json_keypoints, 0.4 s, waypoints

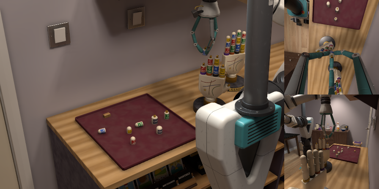R 560 -391 260, 0 0 -100, 92 -40 0, 14, tips 0 -12 198, 12 7 199, -12 7 199. Base. Camera -454 647 873, 71 -51 -49, -59 -81 -1
{"arm": {"points": [560.0, -391.1, 380.4, 544.3, -384.3, 260.4, 575.1, -397.6, 260.3], "thumb": [0.0, -12.1, 197.9], "index": [11.5, 7.2, 198.7], "middle": [-11.9, 7.0, 198.7]}, "base": [0.0, 0.0, 0.000]}

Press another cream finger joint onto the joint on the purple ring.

{"arm": {"points": [555.2, -385.3, 369.1, 546.9, -382.5, 249.0, 565.7, -389.3, 249.2], "thumb": [0.0, 3.7, 192.3], "index": [-10.6, -6.6, 188.2], "middle": [10.5, -6.0, 188.4]}, "base": [0.0, -0.1, 0.000]}
